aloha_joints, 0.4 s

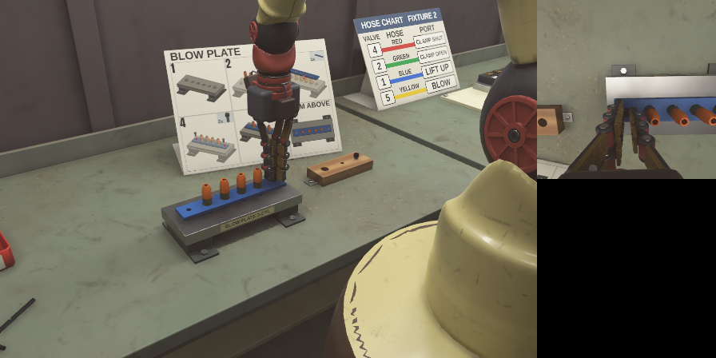R joints 31 20 39 87 0 33 168, 508 -291 952, 0 0 -100, 32 95 0, 8. Torso joints 335. Base. Camera 34 384 1392, 51 -71 -49, -81 -58 0
[0.547, 0.355, 0.684, 1.517, -0.004, 0.579, 2.925, 0.06, 0.335, 0.000, 0.000, 0.000]

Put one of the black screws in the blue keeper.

[0.547, 0.356, 0.687, 1.518, -0.001, 0.574, 2.922, 0.15, 0.335, 0.000, 0.000, 0.000]
